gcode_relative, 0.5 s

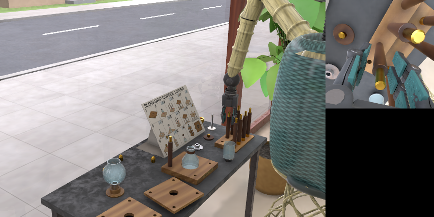R 547 -472 137, -1 0 -100, -98 -18 1, 42. Base. Camera -118 1305 919, 49 -79 -36, -85 -53 1

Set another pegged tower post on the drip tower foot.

G91 G1 X-0.1 Y-0.1 Z0.8 A0.0 B0.0 C0.0 S0.4
